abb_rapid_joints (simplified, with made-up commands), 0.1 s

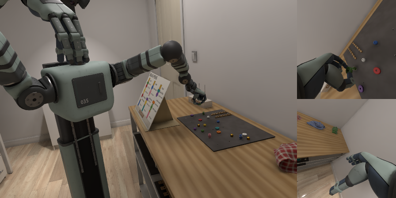R joints 158 27 53 78 75 -32 -44, 516 -220 467, 0 0 -100, 100 0 0, 81, tips 13 -10 103, 18 89 104, 3 90 105, -11 90 102. L joints 110 9 -72 118 -38 21 29, 285 595 93, -12 6 -99, -42 -91 0, 8, tips 15 -24 90, 15 -52 91, 6 -37 54, -8 -36 48. Torso joints 730. Base. Camera 886 -377 482, -70 65 -28, 70 71 -9
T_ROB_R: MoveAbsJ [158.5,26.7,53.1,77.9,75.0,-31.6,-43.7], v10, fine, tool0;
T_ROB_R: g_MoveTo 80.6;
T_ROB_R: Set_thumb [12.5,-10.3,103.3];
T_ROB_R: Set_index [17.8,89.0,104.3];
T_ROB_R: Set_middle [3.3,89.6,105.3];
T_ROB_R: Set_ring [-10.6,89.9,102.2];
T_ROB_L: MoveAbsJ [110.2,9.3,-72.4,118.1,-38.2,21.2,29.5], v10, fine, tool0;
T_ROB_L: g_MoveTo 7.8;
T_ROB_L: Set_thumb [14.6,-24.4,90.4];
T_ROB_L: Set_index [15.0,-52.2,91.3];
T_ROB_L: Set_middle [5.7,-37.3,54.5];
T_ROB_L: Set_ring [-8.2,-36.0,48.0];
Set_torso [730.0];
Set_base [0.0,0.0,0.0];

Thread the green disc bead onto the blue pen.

T_ROB_L: MoveAbsJ [113.8,15.9,-78.1,113.9,-40.3,16.2,27.2], v300, fine, tool0;
T_ROB_L: g_MoveTo 0.0;
T_ROB_L: Set_thumb [14.7,-27.6,89.0];
T_ROB_L: Set_index [15.4,-48.7,90.1];
T_ROB_L: Set_middle [5.7,-36.8,54.8];
T_ROB_L: Set_ring [-8.1,-36.0,47.9];
Set_base [0.0,-0.1,0.0];
